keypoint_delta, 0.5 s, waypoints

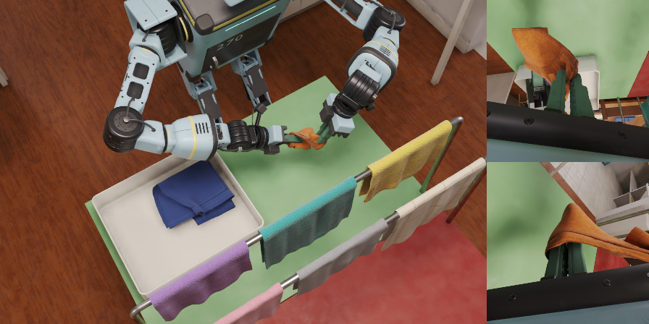R 96 1405 853, 82 52 23, 56 -80 -21, 4. L 158 1313 805, -40 91 -12, 13 -8 -99, 8. Base. Camera 2372, -4 87 49, 100 4 0

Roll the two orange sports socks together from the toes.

R500500501507495485494503515 L495512507500499496499499505 B500500500
